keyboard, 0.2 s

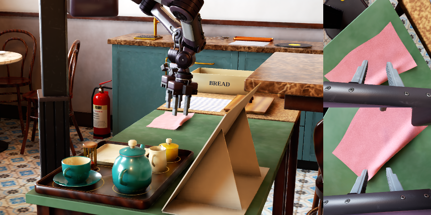R 80 504 2034, -8 100 -4, 86 9 50, 40. L 56 506 2165, -8 100 -4, 87 9 49, 40. Base. Camera 557, 0 23 97, 100 -1 0

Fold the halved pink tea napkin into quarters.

R> d2 f2 w15 i1 q12 l1 L> a20 f2 s9 i1 q13 l1
